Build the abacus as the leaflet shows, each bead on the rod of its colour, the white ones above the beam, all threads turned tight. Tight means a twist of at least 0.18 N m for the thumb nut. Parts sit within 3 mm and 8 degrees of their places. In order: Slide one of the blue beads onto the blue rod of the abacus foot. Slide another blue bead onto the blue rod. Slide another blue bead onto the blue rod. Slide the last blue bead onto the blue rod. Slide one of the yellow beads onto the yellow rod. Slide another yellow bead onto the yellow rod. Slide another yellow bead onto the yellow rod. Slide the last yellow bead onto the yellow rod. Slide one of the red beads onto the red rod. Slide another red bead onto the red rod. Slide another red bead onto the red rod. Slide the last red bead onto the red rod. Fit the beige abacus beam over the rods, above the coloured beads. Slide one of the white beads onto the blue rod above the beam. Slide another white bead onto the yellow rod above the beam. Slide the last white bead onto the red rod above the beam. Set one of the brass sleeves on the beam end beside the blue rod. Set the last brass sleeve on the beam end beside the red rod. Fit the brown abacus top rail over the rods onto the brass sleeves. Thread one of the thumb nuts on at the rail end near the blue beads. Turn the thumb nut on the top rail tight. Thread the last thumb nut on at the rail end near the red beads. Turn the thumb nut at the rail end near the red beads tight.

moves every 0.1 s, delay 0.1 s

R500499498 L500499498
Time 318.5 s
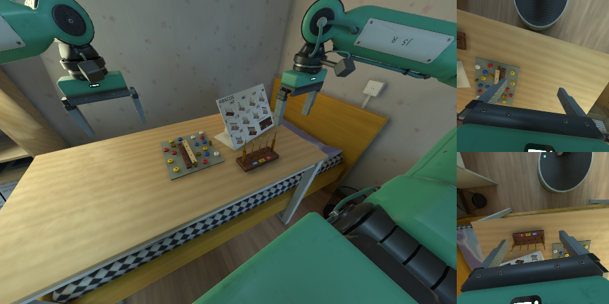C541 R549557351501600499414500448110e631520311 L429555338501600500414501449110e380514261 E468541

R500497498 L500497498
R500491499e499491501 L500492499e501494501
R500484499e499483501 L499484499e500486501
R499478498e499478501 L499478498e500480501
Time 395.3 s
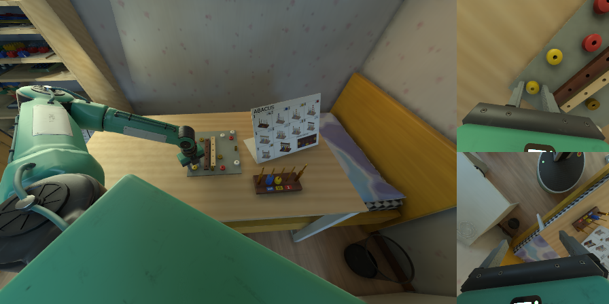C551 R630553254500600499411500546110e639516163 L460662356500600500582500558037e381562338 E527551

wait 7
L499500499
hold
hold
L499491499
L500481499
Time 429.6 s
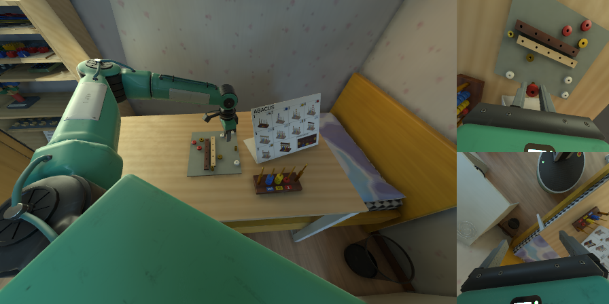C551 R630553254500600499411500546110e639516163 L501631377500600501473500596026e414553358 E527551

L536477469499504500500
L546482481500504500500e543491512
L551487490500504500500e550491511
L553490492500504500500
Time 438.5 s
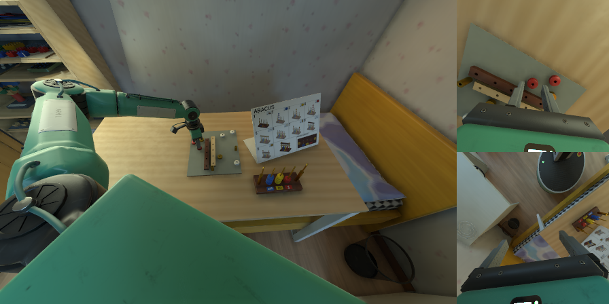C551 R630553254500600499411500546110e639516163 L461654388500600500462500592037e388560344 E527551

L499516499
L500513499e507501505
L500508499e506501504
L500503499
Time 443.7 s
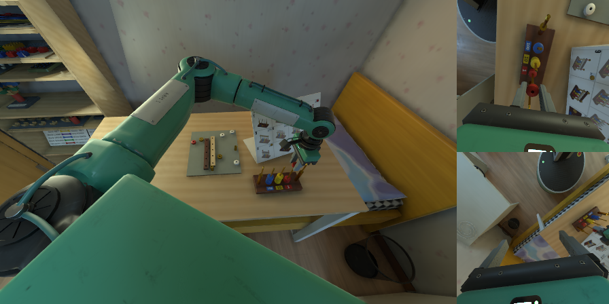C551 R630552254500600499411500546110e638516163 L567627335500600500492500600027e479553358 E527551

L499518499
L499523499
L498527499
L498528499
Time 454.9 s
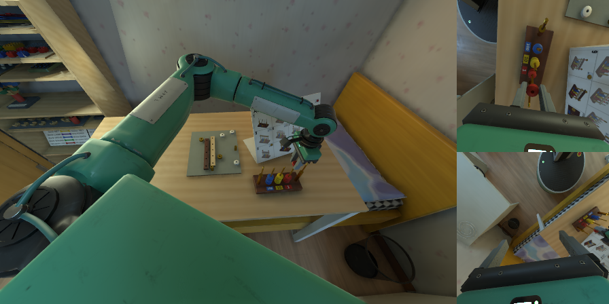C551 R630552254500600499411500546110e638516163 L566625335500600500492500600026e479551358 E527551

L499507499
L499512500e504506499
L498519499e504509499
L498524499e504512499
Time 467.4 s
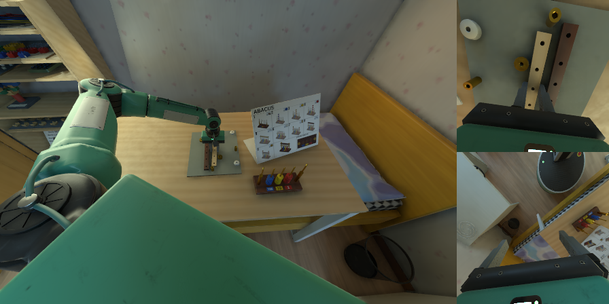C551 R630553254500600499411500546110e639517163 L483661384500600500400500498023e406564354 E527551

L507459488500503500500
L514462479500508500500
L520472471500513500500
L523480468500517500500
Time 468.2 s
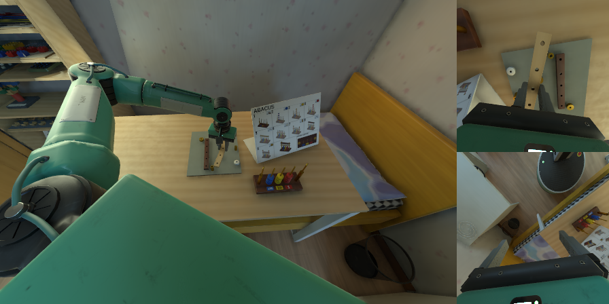C551 R630552254500600499411500546110e639516163 L497637365500600500405500531023e409554356 E527551

L524483471500518500500
L524481473499518500500
L524479478499518500500
L520476493500518500500
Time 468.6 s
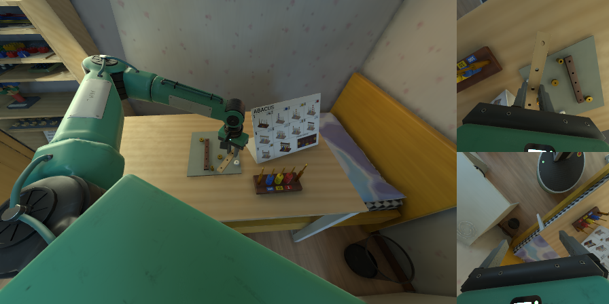C551 R630553254500600499411500546110e639516163 L507630352499600500417500556023e418551360 E527551

L516476509500518500500
L518480516500518499500e515490503
L523487515500518499500e523493504
L530492503500517500500e532495505
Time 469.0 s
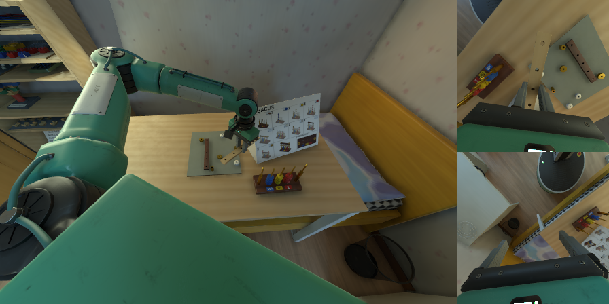C551 R630553254500600499411500546110e639516163 L516621353500600500436500577023e426547361 E527551

L535495490500517500500
L536496483501518500500
L535498479500518500500
L534498478500518499500
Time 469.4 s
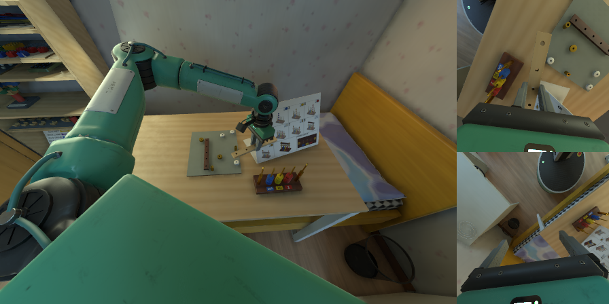C551 R630553254500600499411500546110e639516163 L531618351499600500459500591023e441545363 E527551

L534499478500518499500e539499499
L534500477500516500500
L534501476500513500500
L529504479500508499500
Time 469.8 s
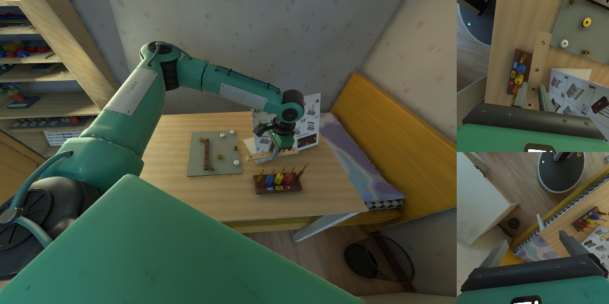C551 R630553254500600499411500546110e639516163 L547618341499600500484500599023e459545362 E527551

L521507484500504499500
L512507490
L506506495
L501504498
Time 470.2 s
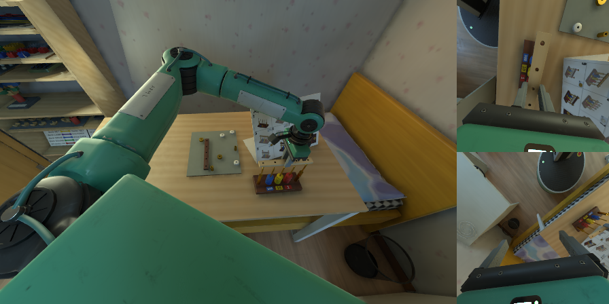C551 R630553254500600499411500546110e638516163 L557621334500600500492500600023e470548361 E527551

L499501499
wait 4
L498499500
hold
hold
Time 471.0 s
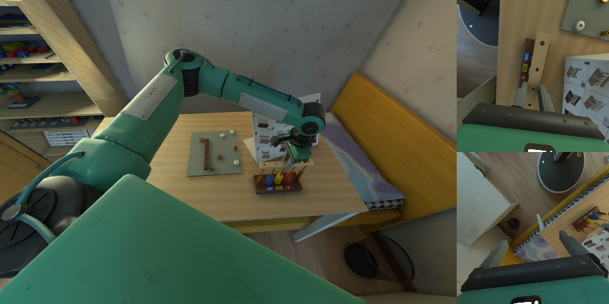C551 R630553254500600499411500546110e638516163 L557622334500600500492500600023e471549361 E527551

hold
L498500500
L498502500
L499503499e501500500
L499504499e504500499
L499504500
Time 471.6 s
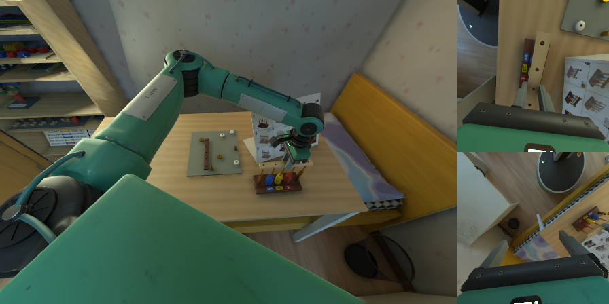C551 R630553254500600499411500546110e639516163 L557623334500600500492500600023e471549361 E527551

L499504500
L498504500
L498504499
L498505499
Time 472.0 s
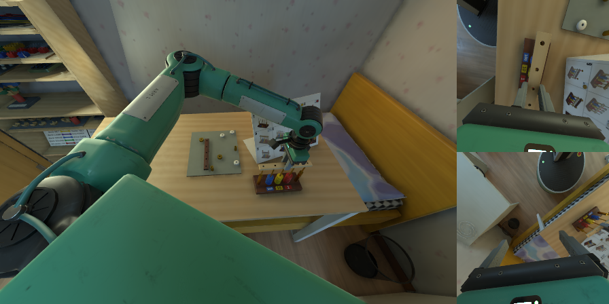C551 R630553254500600499411500546110e638516163 L557625334500600500492500600023e471550361 E527551

L499497499
hold
hold
hold
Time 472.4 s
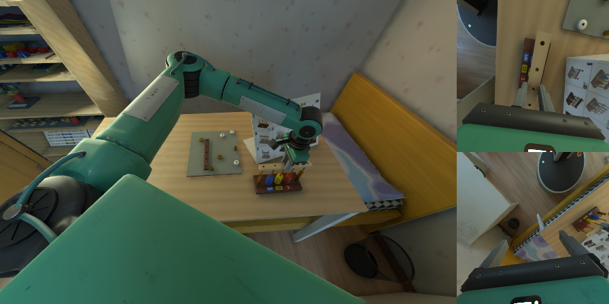C551 R630553254500600499411500546110e638516163 L557625334500600500492500600023e471550361 E527551

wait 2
L498500500
hold
L498500500
L498501500
hold
L498500499
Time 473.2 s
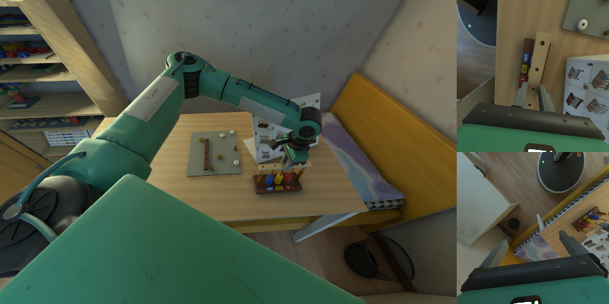C551 R630553254500600499411500546110e638516163 L557626334500600500492500600023e471550361 E527551

L498500498
L499501498
hold
hold
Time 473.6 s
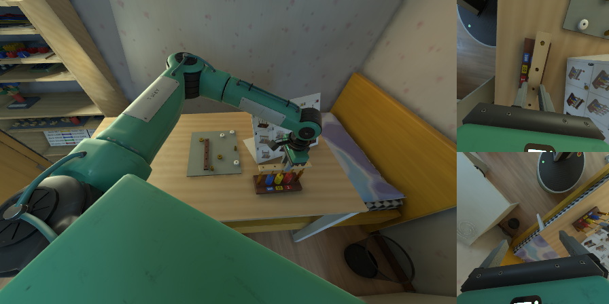C551 R630553254500600499411500546110e638516163 L557626334500600500492500600023e471551361 E527551

L500500500
L500500501
L499501501
L498500500
L497499499
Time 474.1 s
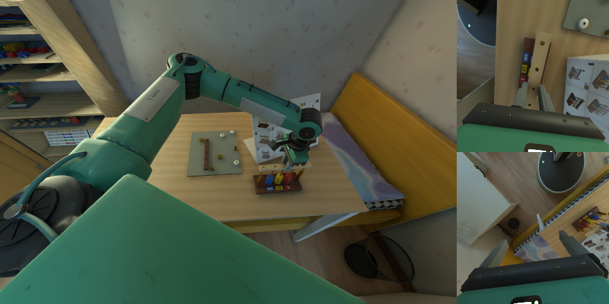C551 R630553254500600499411500546110e639516163 L558627334500600500492500600023e472551361 E527551

hold
hold
hold
L499501500
L499503500
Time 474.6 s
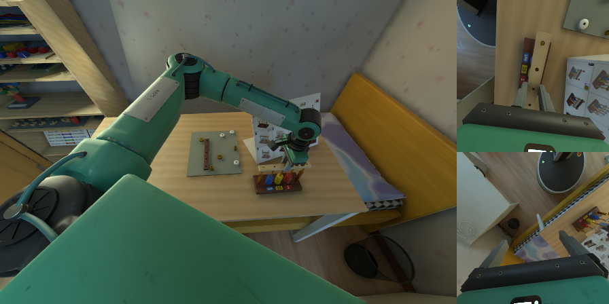C551 R630553254500600499411500546110e638516163 L557627334500600500492500600023e471551361 E527551

L499504500
L499504500
L499504500
L499503499
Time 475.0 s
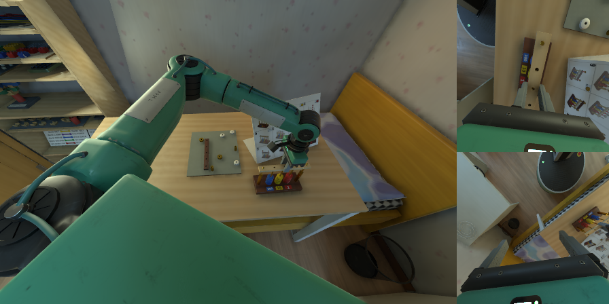C551 R630553254500600499411500546110e639516163 L558629334500600500492500600023e472552361 E527551

L498501499
hold
hold
L499499500
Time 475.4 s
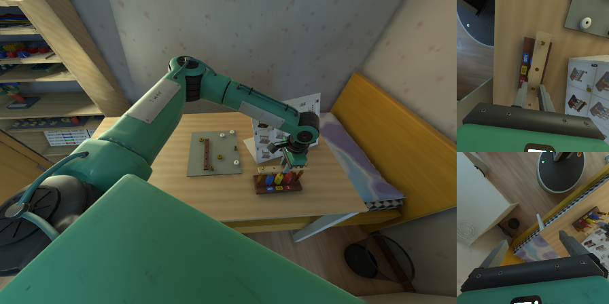C551 R630553254500600499411500546110e639516163 L558630334500600500492500600023e472553361 E527551

L499500500
L499505500
L499511499
L498516499
L498519499
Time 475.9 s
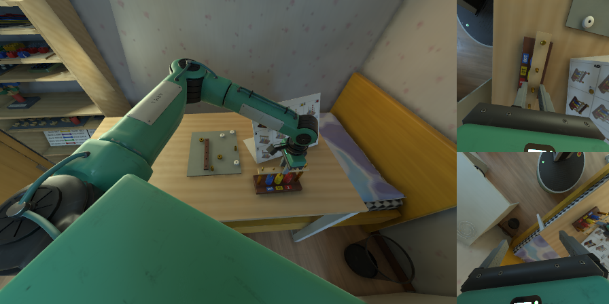C551 R630553254500600499411500546110e639516163 L558633334500600500492500600023e472554361 E527551

L499514500
L499508500
hold
hold
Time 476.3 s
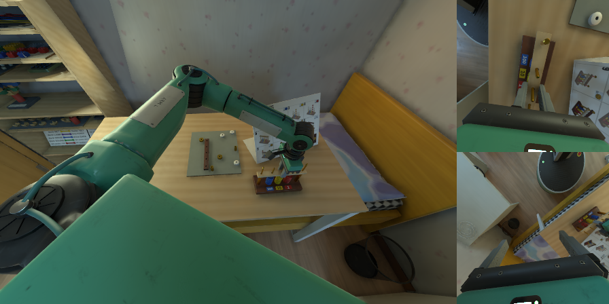C551 R630553254500600499411500546110e639516163 L558639334500600500492500600023e473558360 E527551

hold
L499500499500500500511
hold
hold
hold
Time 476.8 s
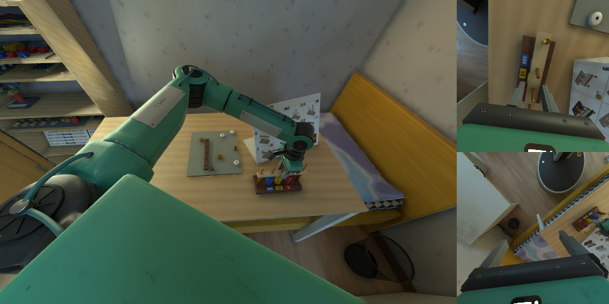C551 R630553254500600499411500546110e639516163 L558639334500600500492500600034e473559360 E527551

L498498500
L498492500
L499483500e499489501
L498468500e498481500
L496457501500500500503e493476501
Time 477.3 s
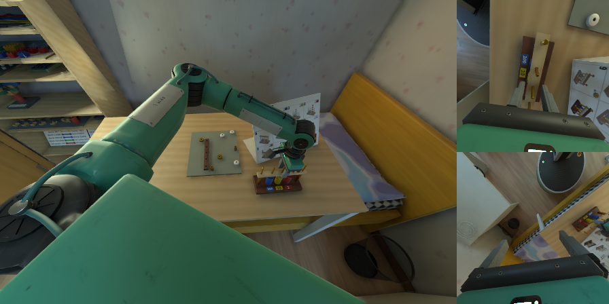C551 R630553254500600499411500546110e639516163 L558636334500600500492500600034e472557360 E527551

L484460509e481479503
L470470518500501500500e467483505
L458487523500502500500e456494506
L453497526500502500500e450500505
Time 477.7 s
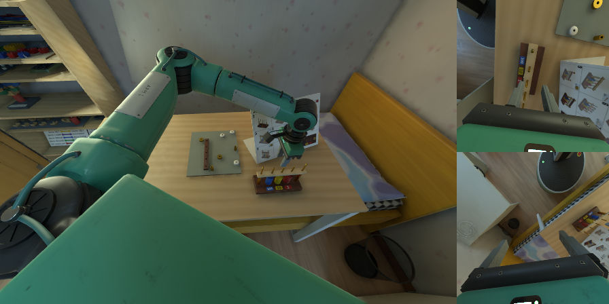C551 R630553254500600499411500546110e638516164 L551620338500600500493500600037e463547362 E527551

L452506525499502500500e452503502
L453512521500503500500
L456522512500503500500
L460533504500503500500
